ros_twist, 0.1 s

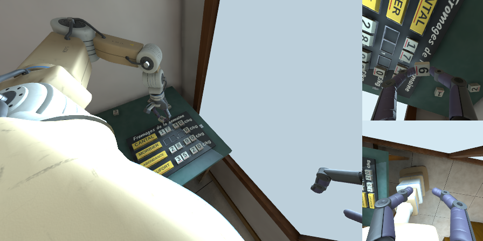R 293 -180 1134, 0 0 -100, -18 -98 0, 40, tips 0 -29 146, 0 28 147. L 315 383 937, 1 0 -100, -17 99 0, 25, tips 0 21 145, 0 -21 146. Base. Head 40 52. Camera 74 50 1431, 47 39 -79, 64 -77 0

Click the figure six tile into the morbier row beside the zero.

right_twist: {linear: {x: 0.000, y: 0.000, z: 0.000}, angular: {x: 0.00, y: 0.00, z: 0.00}}
right_gripper: {position: 0.040}
right_thumb: {thumb_x: 0.000, thumb_y: 0.000, thumb_z: 0.000}
right_index: {index_x: 0.000, index_y: 0.000, index_z: 0.000}
left_twist: {linear: {x: 0.042, y: -0.251, z: -0.047}, angular: {x: 0.06, y: 0.04, z: -1.09}}
left_gripper: {position: 0.010}
left_thumb: {thumb_x: 0.000, thumb_y: 0.000, thumb_z: 0.000}
left_index: {index_x: 0.000, index_y: 0.000, index_z: 0.000}
cmd_vel: {linear: {x: 0.000, y: 0.000}, angular: {z: 0.00}}
head: {pan: 0.00, tilt: 0.00}
